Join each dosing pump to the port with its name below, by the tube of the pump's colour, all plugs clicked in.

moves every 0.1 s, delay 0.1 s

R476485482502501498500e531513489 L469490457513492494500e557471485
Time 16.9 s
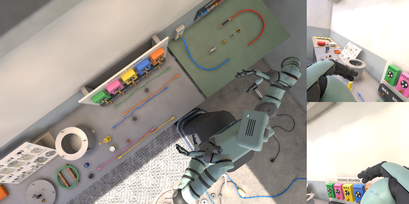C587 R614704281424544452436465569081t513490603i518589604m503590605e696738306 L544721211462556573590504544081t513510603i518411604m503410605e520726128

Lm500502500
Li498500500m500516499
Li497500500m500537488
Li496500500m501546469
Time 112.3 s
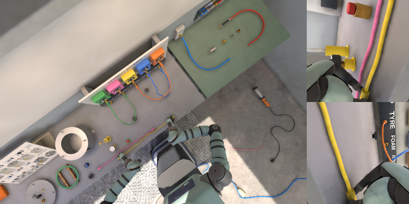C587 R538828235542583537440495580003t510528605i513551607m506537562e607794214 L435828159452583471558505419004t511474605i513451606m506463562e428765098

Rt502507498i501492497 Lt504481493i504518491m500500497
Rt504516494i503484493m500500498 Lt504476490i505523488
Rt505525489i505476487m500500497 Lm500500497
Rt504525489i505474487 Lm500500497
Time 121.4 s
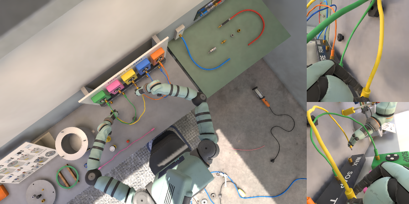C587 R474782288475588540415500447001t510530604i515549606m506538552e572763266 L425815250462584539420491441002t512472604i514453605m506462553e417748154

R496502506t502511496i501488496 L508506515503500497500e505502512
R498501504 L507504511502500498500t503481493i503518492
R499501502 L504502507t502488496i502511496
L502501503t502489497
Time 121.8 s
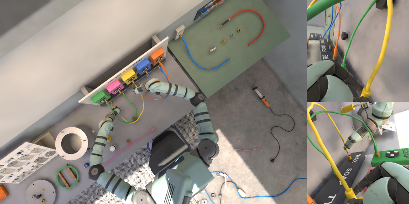C587 R473782289475588541415500447002t511530604i513550606m506538552e570763266 L427816255464584541419494441002t511472604i515453605m506462553e419751158

L501501500501500500500
hold
hold
L501501500
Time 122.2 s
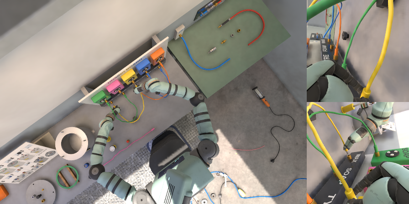C587 R473782289475588541415500447002t511530604i513549606m506538552e570763266 L427816255464583542419495441003t511473605i514453605m506462553e419752158

hold
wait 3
R499501501498500499500 L499500501499500500500
R498501502497500498500 L497500502499500499500
R497500502497500498500 L497500503
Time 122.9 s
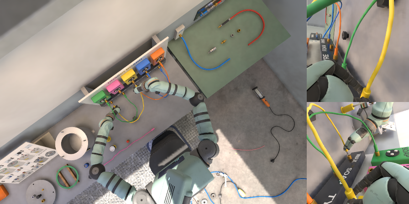C587 R472783290476589539415500447002t511530604i513549606m506538552e569762266 L427816256465584541419495441003t511473605i514453605m506462553e419752158

R497500502497500498500 L497500502
hold
hold
hold
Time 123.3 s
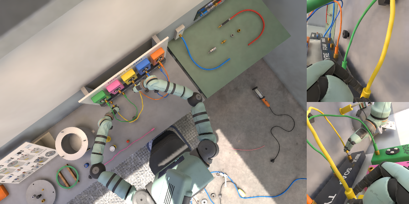C587 R471782291478591536415500447002t511530604i513549606m506538552e567761266 L426815257465584541419495441003t511473605i514453605m506462553e420753159

hold
L500501500499500500500
L500500501
hold
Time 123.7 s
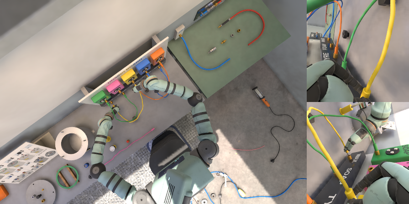C587 R471782291478591536415500447002t511530604i513549606m506538552e567761266 L426815257465585540419495441003t511473605i514453605m506462553e420753159

hold
L500500499
hold
Lt503488496i501511496
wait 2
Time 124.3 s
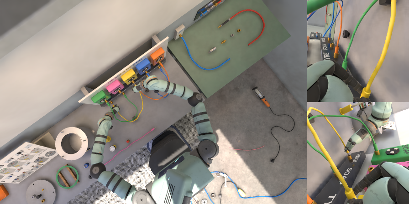C587 R471782291478591536415500447002t511530604i513550606m506538552e567761266 L426815257465585540419495441003t512472604i513452605m506462553e420753159

hold
hold
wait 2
L502502500
R500501500
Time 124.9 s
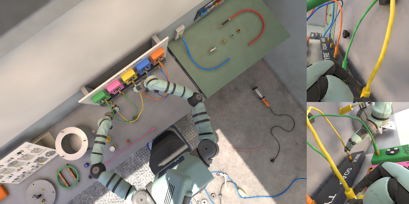C587 R471782291478591536415500447002t511530604i513550606m506538552e567761266 L426815257465585540419495441003t512472604i513452605m506462553e420753159

L502501500
R500501500
R499501501 L501501500
R498501502
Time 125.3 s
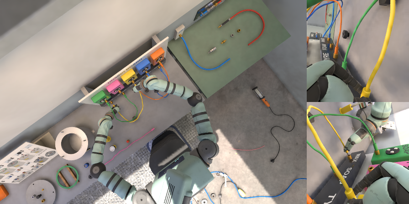C587 R471783291478591536415500447002t511530604i513550606m506538552e566761266 L426815257465585540419495441003t512472604i513452605m506462553e420753159

hold
hold
hold
hold
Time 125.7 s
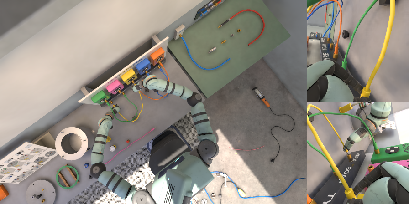C587 R470783292478591536415500447002t511530604i513550606m506538552e565761266 L426816257465585540419495441003t512472604i513452605m506462553e420753159

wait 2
Lt501488496i502511496
L500500500
L499500500
L499501501
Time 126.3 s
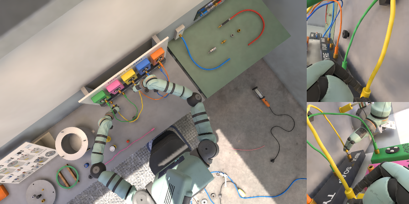C587 R470783292478591536415500447002t511530604i513550606m506538552e565761266 L426815257465585540419495441003t512472604i514452605m506462553e420753159

L499501502
L498501502
R501501500 L499501501
hold
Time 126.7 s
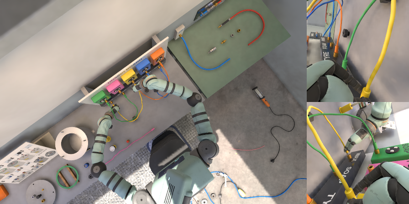C587 R470783292478591536415500447002t511530604i513550606m506538552e565761266 L425815258465585540419495441003t512472604i514452605m506462553e421754160

hold
L500501500
hold
R501500501499496500500 L499501500
R501500502498493500500 L499501501
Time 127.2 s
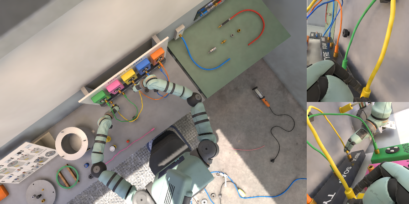C587 R471783292477591536415500447002t511530604i513550606m506538552e565761265 L425815258465585540419495441003t512472604i514452605m506462553e421754160

R500501503499495500500 L498501502t501487496i502513495
R498501504t501513496i503484494 L497501504t501485495i502515494
R497501505t501515495i504482492 L496501505t502482494i503517493
R497502505t501518494i504480491 L496501505t502480492i504519491
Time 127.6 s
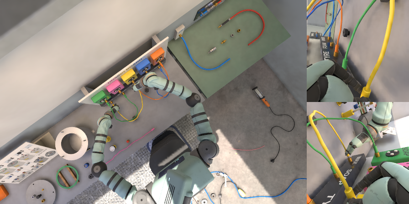C587 R470782293475591533419499441002t512530604i515549606m506538552e563760265 L425815259465585540419495441002t512472604i513453605m506462553e421755161

Rt500521492i499479490 Lt502478491i504521490
Rt500524490i497479489 L497502502t502476489i505523488
Rt502525489i503477488 L497502501501500500500t501476490
Rt503525489
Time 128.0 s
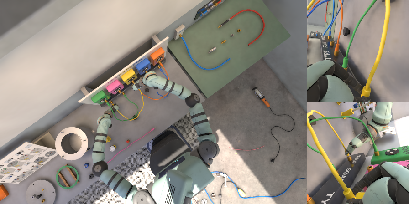C587 R470782294475591533419499442001t512529605i515548605m506538552e562760265 L424815259465585540419495441001t513471604i513453605m506462553e422756161

L498501502
hold
hold
R500502501t502519493i503482492 L499502501t500482493i503518492
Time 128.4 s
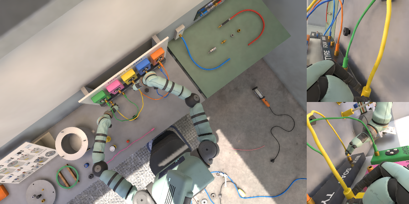C587 R470782294475591533419499442001t512529605i514548605m506538552e562760265 L424815259465584541419495441002t513472604i514453605m506462553e422756161

R501501499t501506498i501494498 L500501499t500494498i501506498
R501501499t500499500i501500500 L501501499t500501500i499500500
R502502498t500499500i501501500 L502501498t500501500i499499500
R505503494t500499500i500501500 L504502494t500501500i499498500
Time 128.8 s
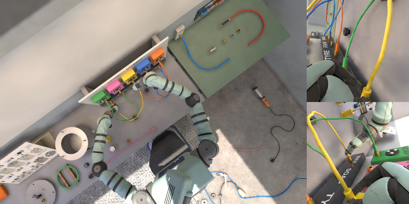C587 R470782294475591533419499442004t512527605i514549606m506538552e563761265 L425815259465584541419495441004t512474605i514452606m506462553e421755161

R507504490t500498500i500502500 L506504491t501502500i500498500
R508505488t501495500i500504500m500500502 L508505489t501504500i499495500m500500501
R508505488i499504500m500499505 L508505489i499495500m500499503
Rt501498500m500498506 L504504492t500501500m500501504
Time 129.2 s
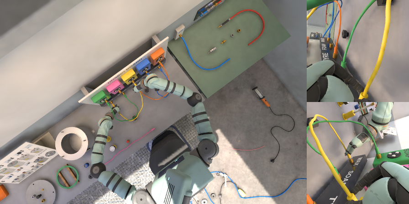C587 R472784290475591533419500442009t512524605i514553606m506538553e568763266 L427817256465584541419495441009t513477605i513448606m506462553e419753158

R501502498m500499506 Lt500499500m499502507
Rt500501500m500499503
Rt501505500i500496500m499500504 Lt500496500i501505500m500500505
Rt500506500i500494500 Lt500494500i501507500
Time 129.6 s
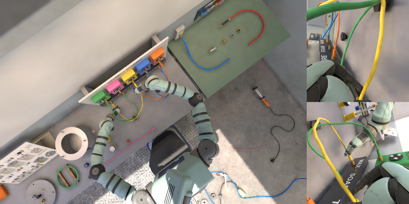C587 R473784289476591533419499442009t512523605i513555606m506536560e568763266 L427817254465584541419495441010t513476605i512445606m505464560e419753157

Rt500506500i500493500 Li501507500
Rt500506500i501493500 Lt500495500i501507500
Rt500506500i501493500 Lt500495500i501507499
R501501499t500506500i501493499 Lt500495500
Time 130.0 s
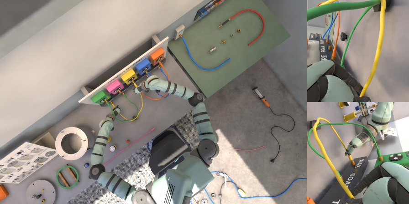C587 R473784289475591533419499442000t513530605i514547606m505536562e568763266 L428817254465584541419495441000t513470605i514453606m506463562e419753157

R501500499t500507500i501492498 Lt500495500i501506498
R500498500t500506499i501495499 L500498501t500494499
R499495501t501511496i502489496m500500499 L500495501t499493499
Rt501516494i503483494m501500497 L500495501t499494498
